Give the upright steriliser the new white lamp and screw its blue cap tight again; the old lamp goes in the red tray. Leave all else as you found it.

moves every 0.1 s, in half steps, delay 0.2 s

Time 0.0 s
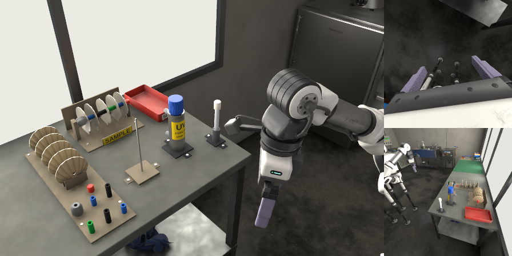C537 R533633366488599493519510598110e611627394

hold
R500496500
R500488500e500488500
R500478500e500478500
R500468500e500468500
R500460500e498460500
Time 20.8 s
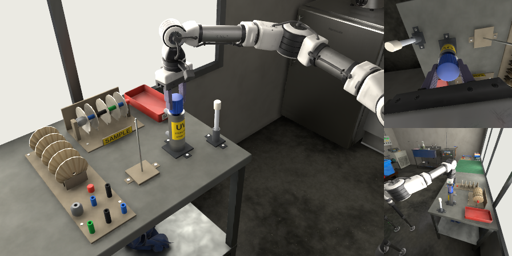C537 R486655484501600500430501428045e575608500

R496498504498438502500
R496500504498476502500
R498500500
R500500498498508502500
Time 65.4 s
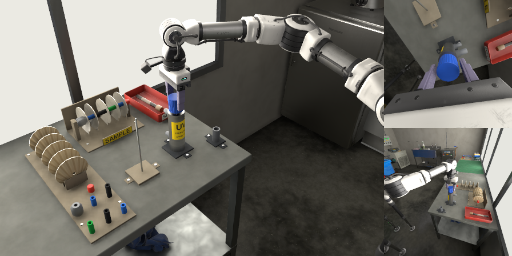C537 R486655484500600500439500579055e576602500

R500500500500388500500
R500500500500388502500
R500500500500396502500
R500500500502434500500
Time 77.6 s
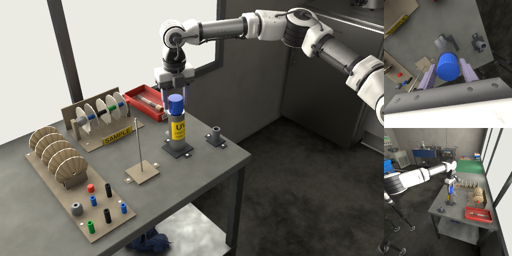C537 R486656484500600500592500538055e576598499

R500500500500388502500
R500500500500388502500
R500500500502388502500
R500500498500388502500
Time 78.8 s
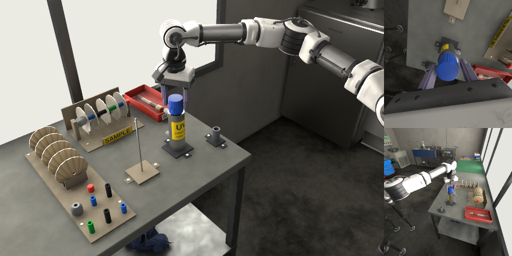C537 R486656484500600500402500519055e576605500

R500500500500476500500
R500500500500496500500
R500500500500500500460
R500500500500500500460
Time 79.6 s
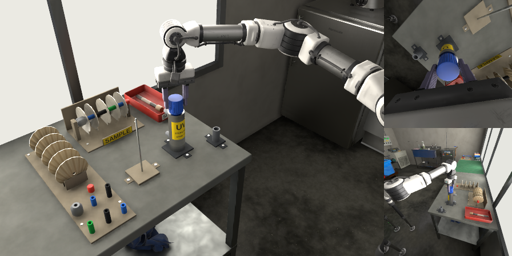C537 R486656484500600500405500470045e575606500

R500500500500506500490
R500500500500542500490
R500502500500582498500
R500502500500600498500
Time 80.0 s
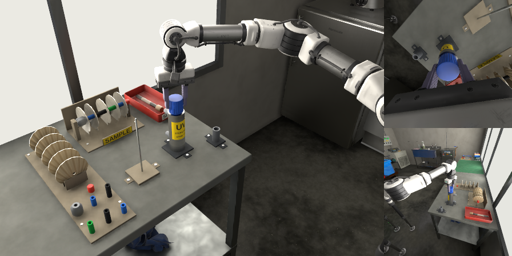C537 R486656484500600500404500471044e575606500

R500502500498602498500
R500502500498604498500
R500502500498604498500
R500502500498604498500
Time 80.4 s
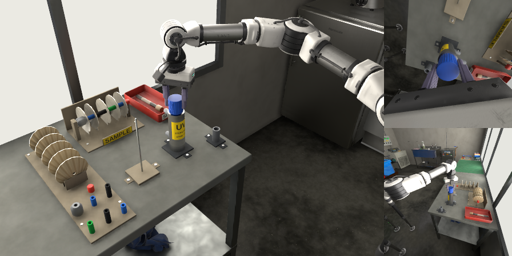C537 R486656484499600500407499536044e576605500

R500502500498604498500
R500502500498604498500
R500502500496604498500
R498502500496604498500
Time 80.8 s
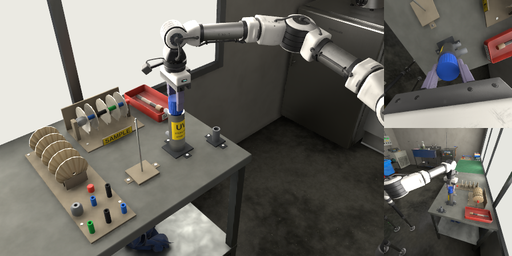C537 R486656484499600501458499591044e576602500

R498502500496604498500e496500498
R498502500496604498500
R498502500496604500500
R498502500498604500500
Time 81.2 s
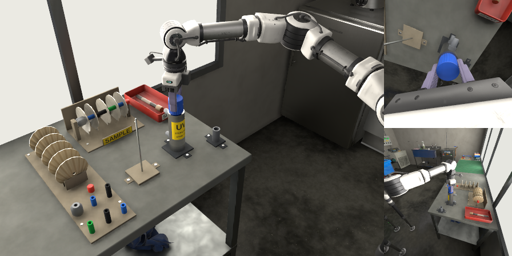C537 R486656484500600501532499595044e576601499

R498502500498602500500
R498502500498602500500
R500502500498604500500
R500502500498604500500
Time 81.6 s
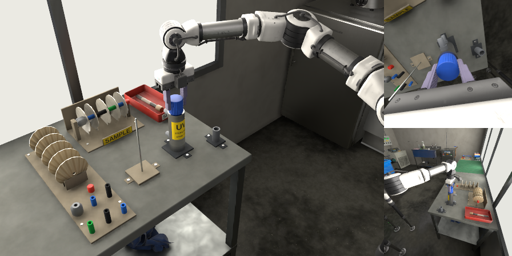C537 R486656484500600501588499547044e576598499

R500502500498602500500
R500502500498590500500
R500502500498576500500
R500502500498562500500
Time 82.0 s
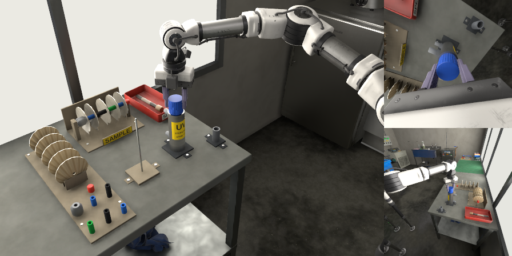C537 R486656484500600500596500474044e576595498

R500502500498548500500
R500502500498528500500
hold
R502502502500508498500
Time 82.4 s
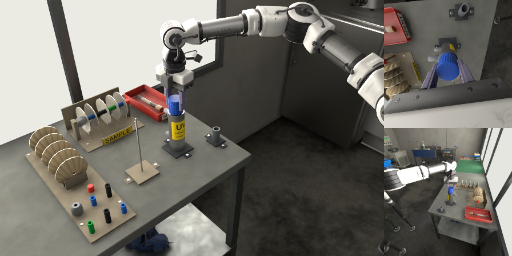C537 R486656484499600500576501435045e576594497

hold
R502502500500506498521
hold
hold
hold
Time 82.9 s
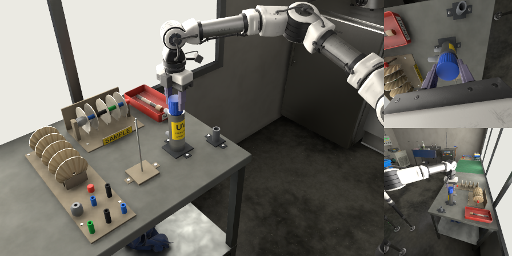C537 R486656484499600500573500432045e576593497

R498498500500504500500
hold
R500496500
R500478500
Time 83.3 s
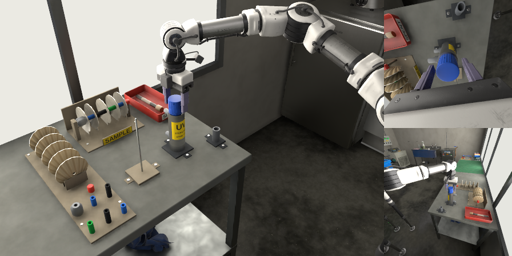C537 R486656484500600500572500430066e576593497

R502454500500498502500
R508432497503490508500
R521424494508478517505e546474521
R533436487517464528500e572494543
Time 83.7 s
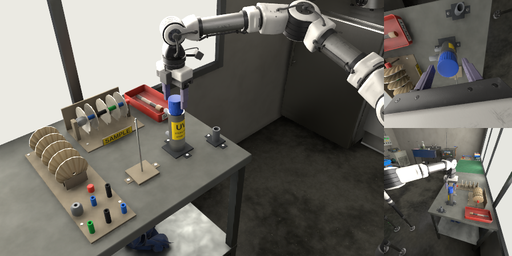C537 R486651484499600500572500430066e577591497

R544456484524454537509e591508555
R546464483528448539500e599506550
R548466483532448537503e592518543
R548466481537450536500e589516535
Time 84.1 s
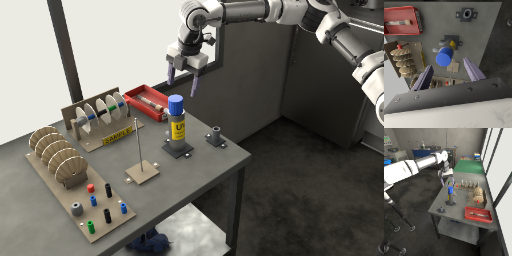C537 R491639482484598507582518446074e591588504

R546468481539456534500e584506525
R538474484534466525500e567494513
R525482486526476517500
R513492493513486509500
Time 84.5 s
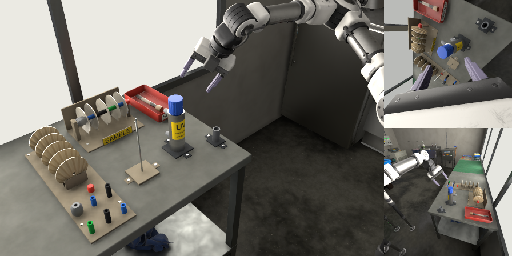C537 R502631478449584520584553492078e611590512

R504498498504496502503
hold
hold
hold
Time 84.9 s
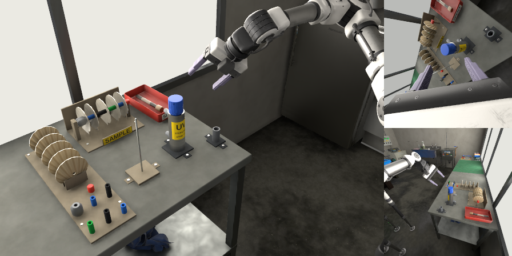C537 R506628476440576524580560509078e617590513

hold
hold
hold
hold
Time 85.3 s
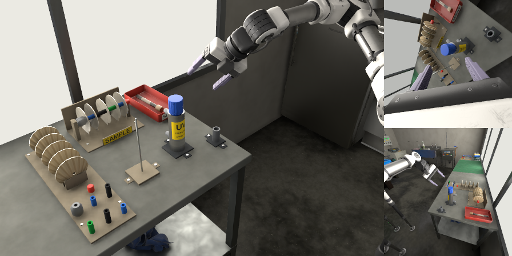C537 R506628476440577524580560508081e617589513

hold
hold
hold
hold
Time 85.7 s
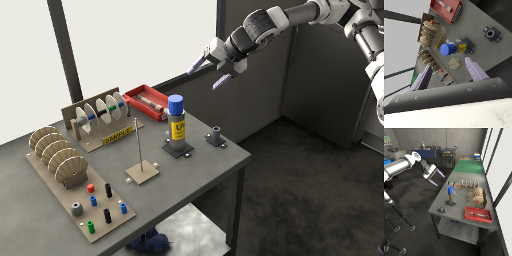C537 R506628476440577524580560508081e617589513

hold
hold
hold
hold
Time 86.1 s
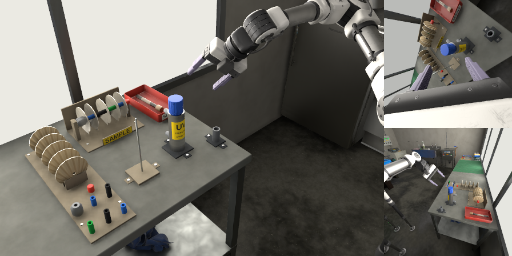C537 R506628476440577524580560508081e617589513

done
